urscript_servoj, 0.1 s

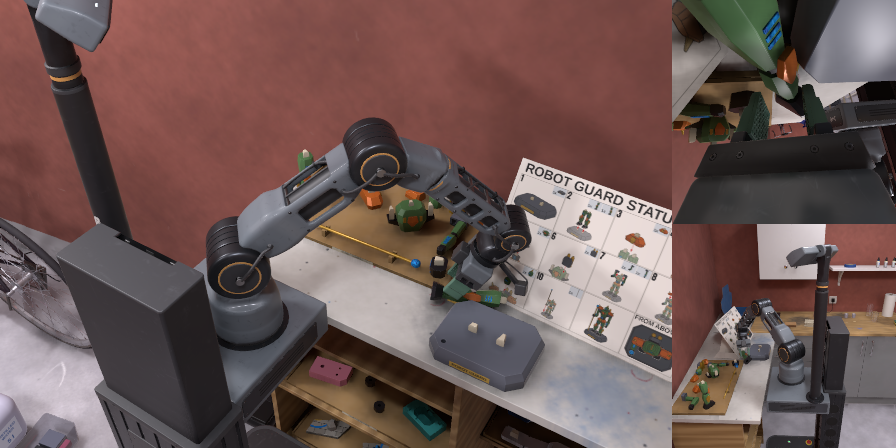R joints 46 47 88 12 73 -160, 388 -286 56, -16 47 -87, -95 -30 2, 43. Torso joints 580. Base. Camera -615 -714 1121, 62 45 -64, 56 -83 -4
servoj([0.8068, 0.8198, 1.5346, 0.2176, 1.2684, -2.7905])
rq_move(139)
set_torso([0.580])
set_base([0.000, 0.000, 0.0000])

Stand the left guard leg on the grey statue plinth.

servoj([0.8050, 0.8269, 1.5396, 0.2196, 1.2553, -2.7922])
set_base([0.000, 0.000, 0.0002])
